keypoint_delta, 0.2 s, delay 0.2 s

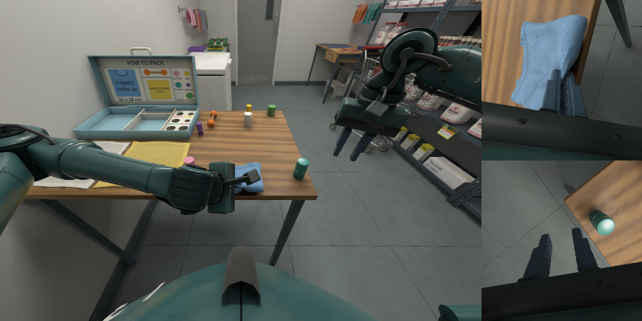R 259 251 307, -5 100 -2, -91 -4 41, 28. L -11 361 289, 34 73 59, 0 63 -78, 5. Base. Head 0 42. Camera 412, 0 67 74, 100 0 0

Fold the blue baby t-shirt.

R500502500 L500457527499506490499514484 B500500500
